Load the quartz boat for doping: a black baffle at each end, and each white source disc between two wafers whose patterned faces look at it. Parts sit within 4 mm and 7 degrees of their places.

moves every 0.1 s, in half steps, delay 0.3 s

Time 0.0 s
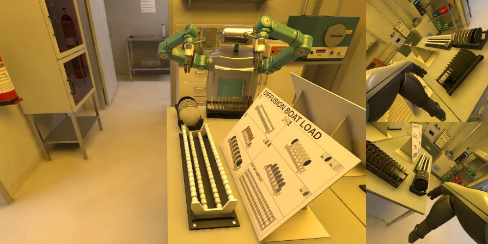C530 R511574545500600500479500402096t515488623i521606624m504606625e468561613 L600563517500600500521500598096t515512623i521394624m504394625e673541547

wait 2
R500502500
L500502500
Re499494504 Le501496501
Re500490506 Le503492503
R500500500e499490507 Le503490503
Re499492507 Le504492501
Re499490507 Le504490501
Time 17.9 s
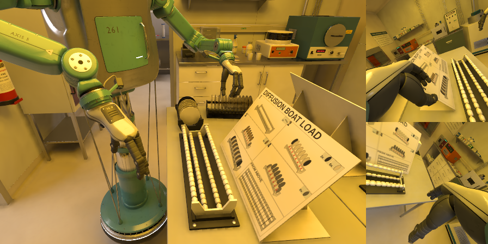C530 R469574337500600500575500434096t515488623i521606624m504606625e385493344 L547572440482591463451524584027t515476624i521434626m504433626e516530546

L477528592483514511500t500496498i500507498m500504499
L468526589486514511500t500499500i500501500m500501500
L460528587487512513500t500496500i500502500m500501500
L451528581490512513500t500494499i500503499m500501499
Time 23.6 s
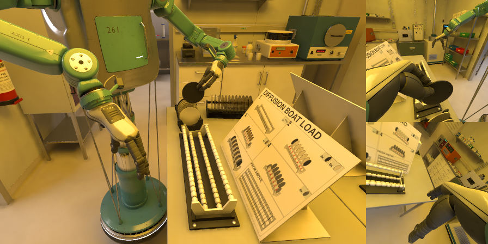C530 R469574336500600500575500434096t515488623i521606624m504606625e385493344 L520570448437576487487506599000t515461624i521447625m504446625e519531543

L491532452500500463500
L491552458500500466500
L493564470500500477500
L497566489500500489500
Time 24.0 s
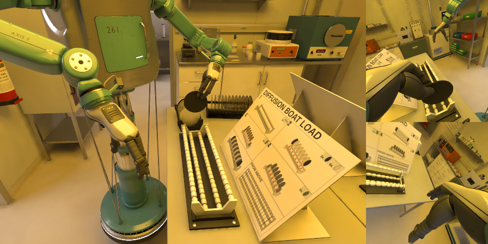C530 R469574337500600500575500434096t515488623i521606624m504606625e385493344 L519575435460591488489508599000t515461624i521447625m504446625e520534534

L499554499
L499536501
L501518501
L500506500
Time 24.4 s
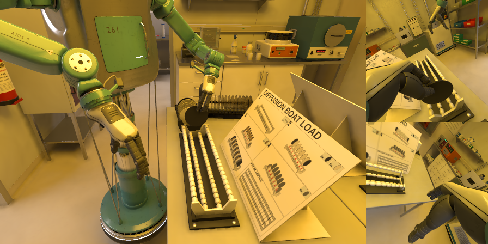C530 R469574337500600500575500434096t515488623i521606624m504606625e385493344 L519588431470595489490509599000t515461624i521447625m504446625e516539530

hold
L500500500
hold
hold
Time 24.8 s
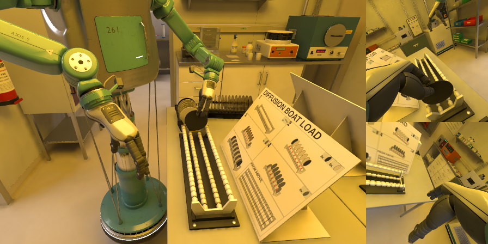C530 R469574337500600500575500434096t515488623i521606624m504606625e385493344 L519591431470595489490509599000t515461624i521447625m504446625e516540530

L500500500500498500500
L499508501497492500500
L499516504494488500500
L499518504494492500500
L500520500
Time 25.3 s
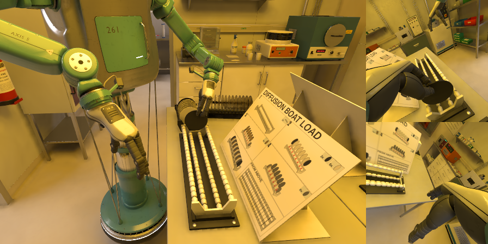C530 R469574336500600500575500434096t515488623i521606624m504606625e385493344 L519592432470595487487509599000t515461624i521447625m504446625e515541531

L501520499
L500516500
L499512501
L500508500
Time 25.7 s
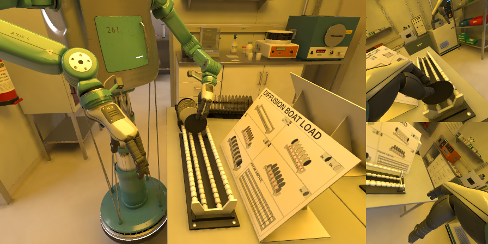C530 R469574337500600500575500434096t515488623i521606624m504606625e385493344 L519596432471594484484512598000t515461624i521447625m504446625e513542532

hold
L500500500
hold
hold
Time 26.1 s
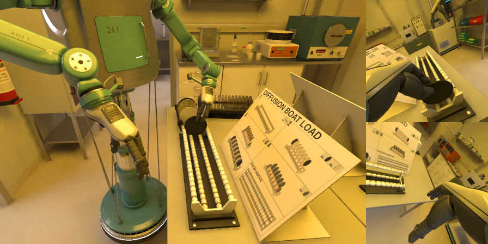C530 R469574337500600500575500434096t515488623i521606624m504606625e385493344 L519598432471594484484512598000t515461624i521447625m504446625e512542531

L500500500t501492497i499504498
Lt500497499i500501499m500501499
Lt500501500i500499500m500499500
Lt500501500i500499500m500498500
Lt500502500i500498500m500498500
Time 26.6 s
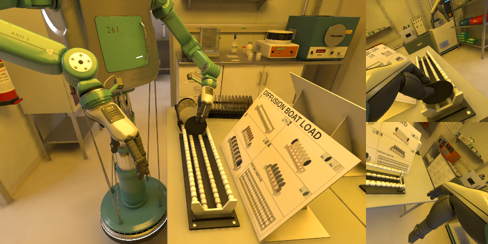C530 R469574337500600500575500434096t515488623i521606624m504606625e385493344 L518598432471594484484512598000t515461624i521447625m504446625e512542531

Lt500502500i500498500m500498500
hold
Li500497500
Li500498500m500499500
hold
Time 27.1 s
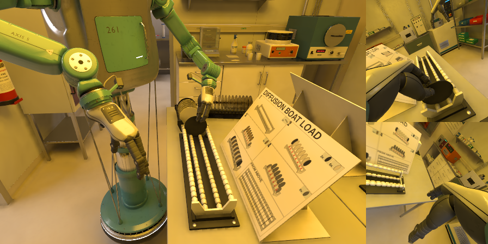C530 R469574337500600500575500434096t515488623i521606624m504606625e385493344 L518598432471594484484512598005t515464624i521444625m504443625e512542531

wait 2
L500498500
L503490500
L507480501
L513464504
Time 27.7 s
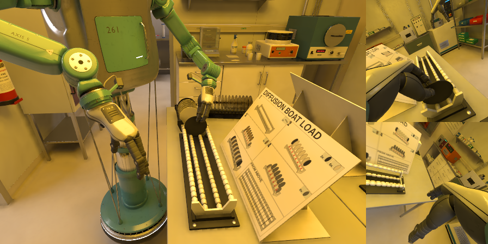C530 R469574337500600500575500434096t515488623i521606624m504606625e385493344 L518598432471594484484512598006t515464624i521442625m504442625e512542531

L521450510500502500500
L530452535501512499500
L535464562504524496500
L533478572504530496500
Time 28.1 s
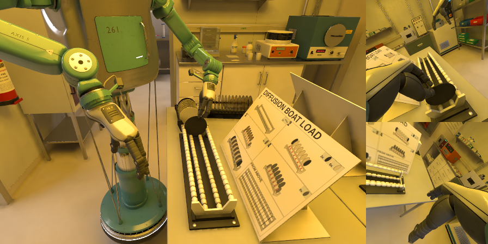C530 R469574337500600500575500434096t515488623i521606624m504606625e385493344 L521590433471594484485512598006t515464624i521442625m504442625e515539533

L528490569504534496500
L522496561506536494500
L519498552504536493500
L517498548504536493500
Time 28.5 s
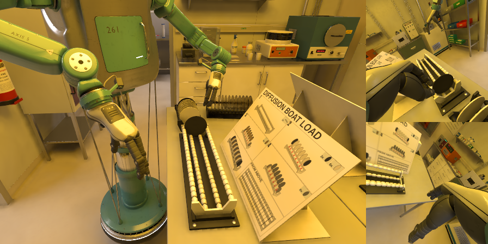C530 R469574337500600500575500434096t515488623i521606624m504606625e385493344 L528585448472596493506509599007t515464624i521442625m504442625e520530541

L516496546504536493500
L512496542504536493500
L510498541503536491500
L512498539501536493500
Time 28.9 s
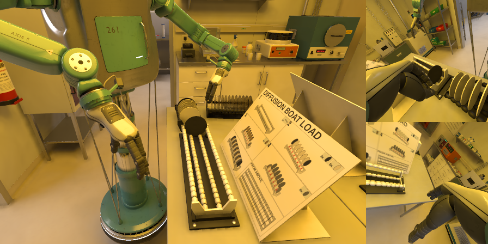C530 R469574337500600500575500434096t515488623i521606624m504606625e385493344 L532584459477597502533506594007t515464624i521442625m504442625e523526542

L510498538501536493500
L507500535501536493500
L507500535503534491500
L507498535500534492500
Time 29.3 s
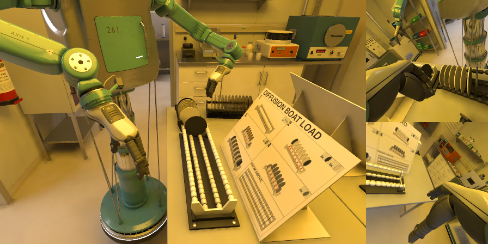C530 R469574337500600500575500434096t515488623i521606624m504606625e385493344 L534584468484598508557502582007t515464624i521442625m504442625e525524542

L507498535500536492500
L506498534500536492500
L505498532499534493500
L506498534499534493500
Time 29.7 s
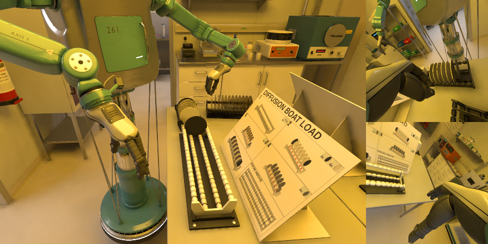C530 R469574337500600500575500434096t515488623i521606624m504606625e385493344 L536584476494599512577498564007t515464624i521442625m504442625e526522542

L507500535499536493500
L506500534496536493500
L505498532496536493500
L505498535496536493500
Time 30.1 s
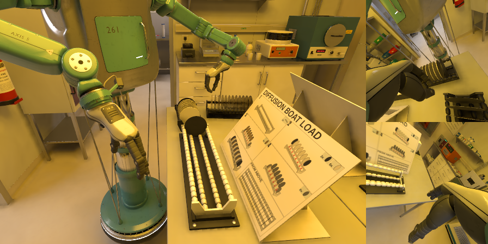C530 R469574337500600500575500434096t515488623i521606624m504606625e385493344 L538583483502599511591493541007t515464624i521442625m504442625e526519544

L506500534496534493500
L506506534496534493500
L506512531496534496500
L506526525496528496500
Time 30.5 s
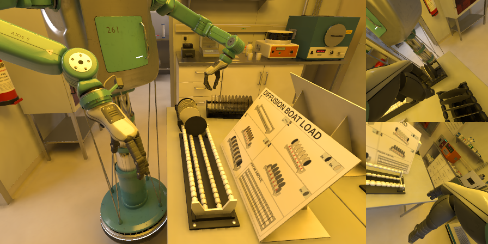C530 R469574337500600500575500434096t515488623i521606624m504606625e385493344 L539583490510599505598489516007t515464624i521442625m504442625e526516547

L503538517497518497500
L503536508499508499500
L500526503
L500514500
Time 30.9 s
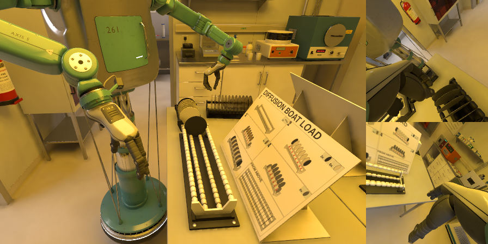C530 R469574337500600500575500434096t515488623i521606624m504606625e385493344 L541588496514599500599486496007t515464624i521442625m504442625e525516548

hold
L500500500
hold
hold
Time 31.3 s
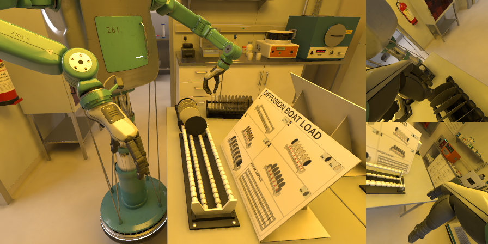C530 R469574337500600500575500434096t515488623i521606624m504606625e385493344 L541592496514599499599486495007t515464624i521442625m504442625e525517548

hold
L499510499
L499522499
L500528500
L500526500
L500522500
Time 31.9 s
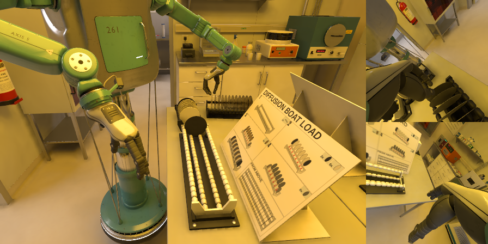C530 R469574337500600500575500434096t515488623i521606624m504606625e385493344 L540594496514599499599486495007t515464624i521442625m504442625e525519547

L500516500
L500508500
hold
hold
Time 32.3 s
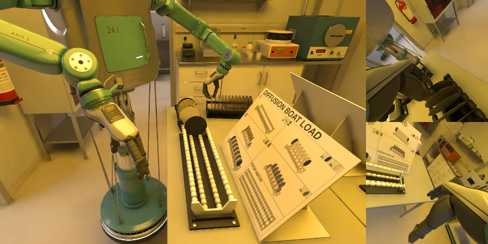C530 R469574337500600500575500434096t515488623i521606624m504606625e385493344 L541599496514599499599486495007t515464624i521442625m504442625e524521546

Lt500497500i500502500m500502500
Lt500495500i500505500m500504500
Lm500504500
Lt500499500i500505500m500504500
L500500500500500503500t500498499i500502500m500500501
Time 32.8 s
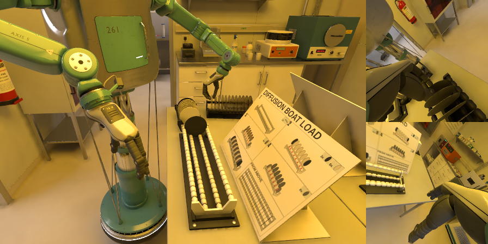C530 R469574337500600500575500434096t515488623i521606624m504606625e385493344 L540599496514599499599486495003t515462624i521444625m504444625e524521546

L503496500502500513500t501495498i500502499m500500499
L506492500502500524500t501490497i499504498m500501499
L508490500502500530500t501489496i499506497m500502498
L507486499502500527500
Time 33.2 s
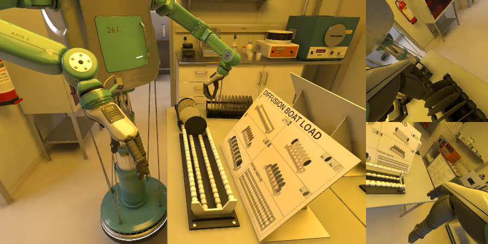C530 R469574337500600500575500434096t515488623i521606624m504606625e385493344 L541599496510600500599490495000t515461624i521448626m504446625e524522544

L504472499502502516500t501492497m500503499
L500456500500500506500
L497434497
L491422492501492499500
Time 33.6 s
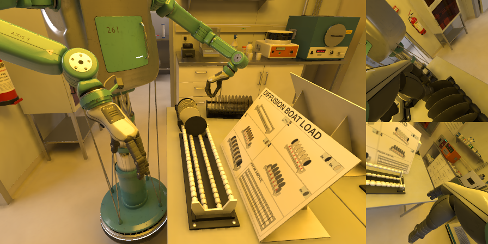C530 R469574336500600500575500434096t515488623i521606624m504606625e385493344 L541595496492600500600508495000t515459623i521448625m504446624e526524538

L480430478503480500500
L467450465504470501500
L463470458503464503500
L464482457501462501500e497490514
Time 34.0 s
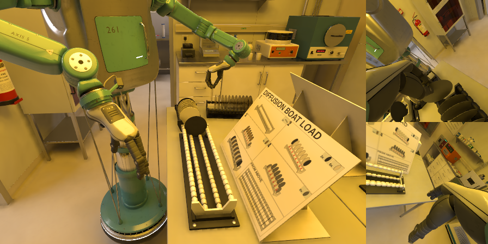C530 R469574337500600500575500434096t515488623i521606624m504606625e385493344 L539580493492600500600508502000t515459624i520448625m504447625e527518544

L467486454501464501500
L467488454503464503500
L470490451503462503500
L471490449501462501500
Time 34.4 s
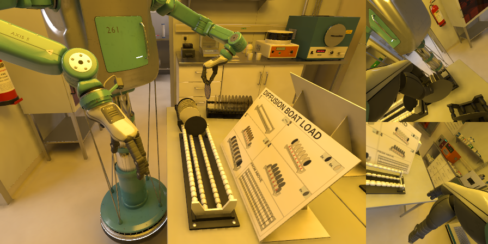C530 R469574337500600500575500434096t515488623i521606624m504606625e385493344 L531575484491600501595508529000t515459624i520448625m504447625e526516547

L473490451501464501500
L475490451501464501500
L478488448501464501500
L480488446501464504500
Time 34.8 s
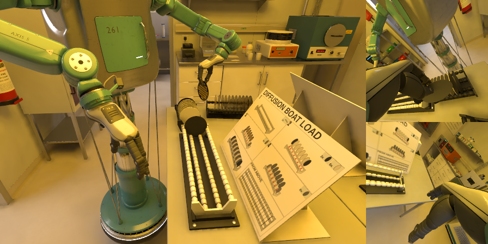C530 R469574337500600500575500434096t515488623i521606624m504606625e385493344 L525573473490599501583508554000t515459624i520448625m504447625e526517547

L482488446501462504500
L482490446501462501500
L485488446501464501500
L488488446500464503500t500493498m501503498
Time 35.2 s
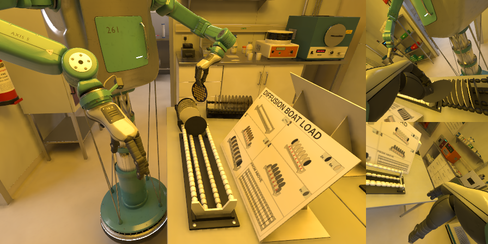C530 R469574337500600500575500434096t515488623i521606624m504606625e385493344 L521570461488599499565509575000t515459624i520448625m504447625e525519545

L491488446500464503500
L492490445500464503500
L492490445500464503500
L495490445501462504500
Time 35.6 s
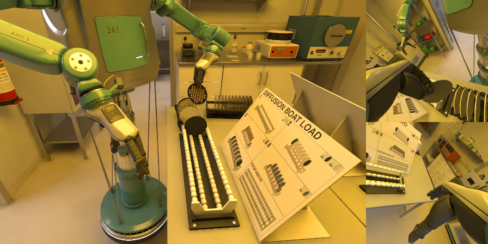C530 R469574337500600500575500434096t515488623i521606624m504606625e385493344 L518568449487599497542508590000t515459624i520448625m504447624e525523542

L498490445500462503500
L499494446500464503500
L501512448500464503500
L504534450500466503500
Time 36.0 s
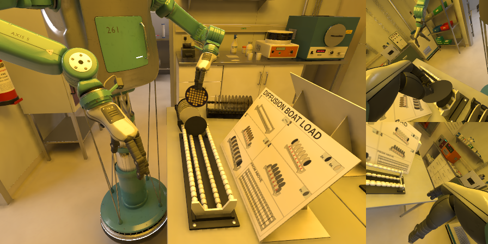C530 R469574337500600500575500434096t515488623i521606624m504606625e385493344 L517566437485599494515508598000t515459624i520448625m505447624e525528534

L501566467499478501500
L500590486499490501500
L500590497
L501572501
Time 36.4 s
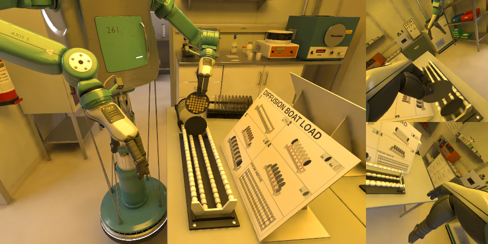C530 R469574336500600500575500434096t515488623i521606624m504606625e385493344 L517573427485598491492508599000t515459624i520448625m505447624e521536527

L500550503
L499530501
L500514500
hold
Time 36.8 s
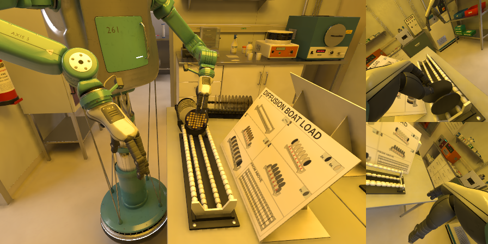C530 R469574337500600500575500434096t515488623i521606624m504606625e385493344 L517589427484598490491508599000t515459624i520448625m505447624e517540527

L500500500
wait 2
L500508500503496500500
L500516500506494500500
L500520500504496499500
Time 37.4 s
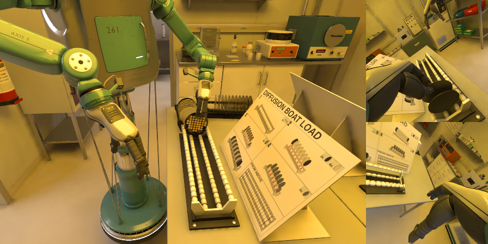C530 R469574337500600500575500434096t515488623i521606624m504606625e385493344 L517591427485598490491509599000t515459624i520448625m505447624e516541527

L500522500503498500500
L500520500511502500500
L500516497520504503500
L501510496525504503500
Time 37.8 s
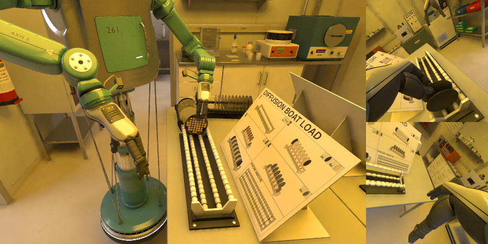C530 R469574337500600500575500434096t515488623i521606624m504606625e385493344 L517594427485599492488506599000t515459624i520448625m505447624e515542525

L501508496524504501500
L500504497516502501500
hold
hold
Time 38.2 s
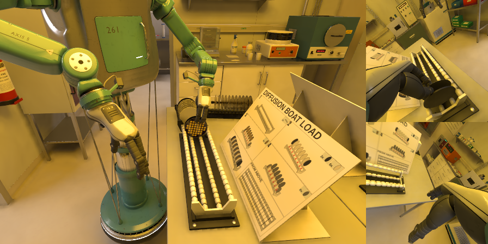C530 R469574336500600500575500434096t515488623i521606624m504606625e385493344 L517597427484598507491491599000t515459624i520448625m505447624e517542518

hold
Lt501494498i500504499
Lt500498500i500501500m500501500
Lt500501500i500499500m500499500
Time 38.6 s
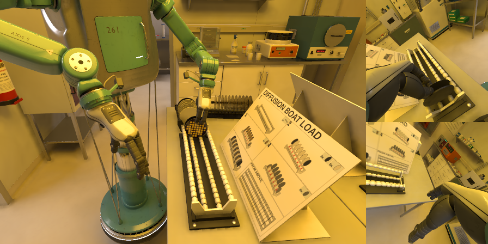C530 R469574337500600500575500434096t515488623i521606624m504606625e385493344 L517598427483598512491486599000t515459624i520448625m505447624e517542516

L500500500t500501500m500498500
Lt500502500i500498500m500498500
Li500498500m500498500
Lt500503500
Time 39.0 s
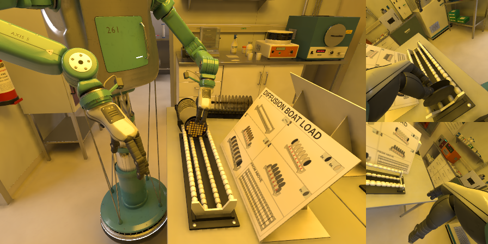C530 R469574337500600500575500434096t515488623i521606624m504606625e385493344 L517597427483598512491486599000t515460624i521447625m504446624e517542516

Lm500500499
L500500500
L501500499t500504500
L500500497m500500501
L500500497
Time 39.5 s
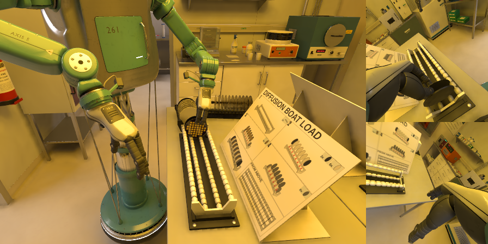C530 R469574336500600500575500434096t515488623i521606624m504606625e385493344 L517597427483598512491486599001t515461624i521445625m504444624e517542516

L500498497
L501492499t499502501
L503484500
L506468503t500500501i500499500m500499500
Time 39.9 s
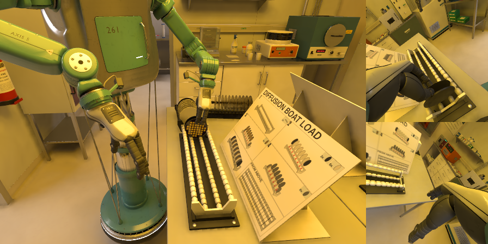C530 R469574337500600500575500434096t515488623i521606624m504606625e385493344 L517597426483598512491486599003t515463623i521445625m504444624e517542515

L507456510500500503500i500498500
L512454534499500510500t501499500m500498500
L516462563499500518500
L516478580497502523500m500499501
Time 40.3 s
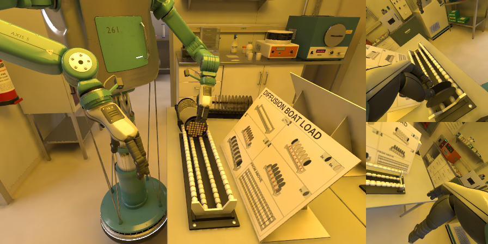C530 R469574337500600500575500434096t515488623i521606624m504606625e385493344 L518592426483598512491486599005t514465624i521444625m504444625e519540517

L514492586499502524500
L511504589499500524500
L508512583499500524500
L502522566499500521500
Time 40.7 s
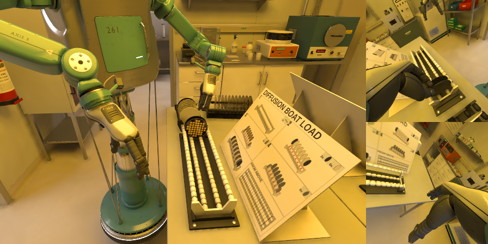C530 R469574337500600500575500434096t515488623i521606624m504606625e385493344 L521585440470595510494487599006t515464624i521443625m504442625e522534532

L495528545500500514500
L492526523500500506500
L490520507
hold
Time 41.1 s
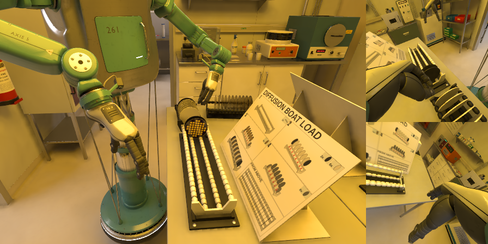C530 R469574337500600500575500434096t515488623i521606624m504606625e385493344 L521588456456589509496488599006t515464624i521443625m504442626e520530542

L497504500
L499502499
hold
hold
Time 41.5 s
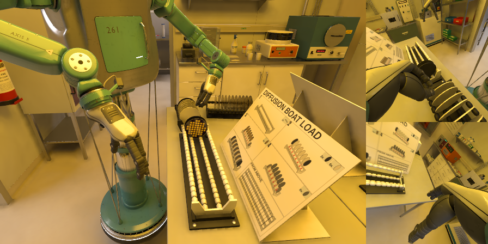C530 R469574337500600500575500434096t515488623i521606624m504606625e385493344 L520592458454589509496488599006t515464624i521443625m504442626e519530543

hold
L496506499
L490512496
L487518496500500503500
L489524497
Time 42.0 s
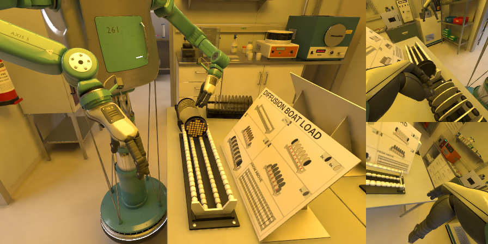C530 R469574337500600500575500434096t515488623i521606624m504606625e385493344 L519592458455589509496488599006t515464624i521443625m504442626e518531543

L487526499500500500500
L487524499
L490520499
L492514500
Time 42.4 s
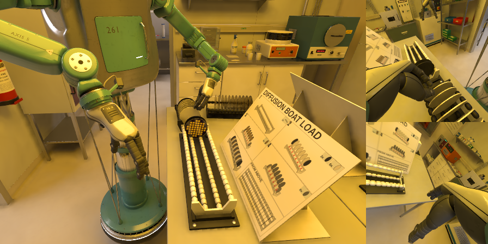C530 R469574337500600500575500434096t515488623i521606624m504606625e385493344 L517597457453588509496488599006t515464624i521443625m504442626e517533542

L496508501
hold
hold
Lt500501500
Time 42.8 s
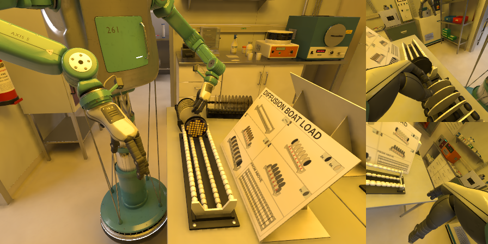C530 R469574337500600500575500434096t515488623i521606624m504606625e385493344 L515600457454588509496487599006t515464624i521443625m504442626e516535541

Lt500498500i500502500m500503500
Lt500495500i500504500m500505500
Li500505500m500506500
Lt500495500i500505500m500505500
L500500500497498500500t500498499i500501499m500501499
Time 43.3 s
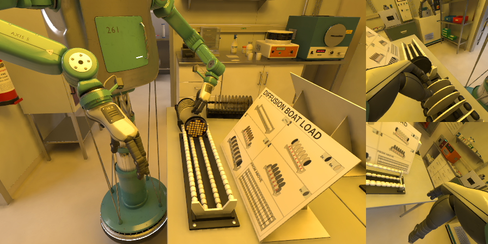C530 R469574337500600500575500434096t515488623i521606624m504606625e385493344 L515601457454588509496487599002t515462624i521444625m504445626e516535541

L499496501490494499500t501493497i500503498m500501498
L499492504480490497500t501489495i500504497m500502497
L499488507473486499500t501489496m500503498
L501484507475486497500
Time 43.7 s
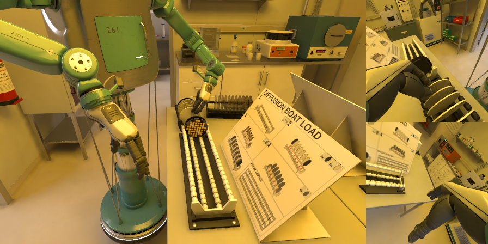C530 R469574336500600500575500434096t515488623i521606624m504606625e385493344 L515600457454589506494491599000t515461625i521447625m504447626e515534543

L500474506484492499500t501492497i499506498
L500458500
L497438494499500499500
L491426489500500497500
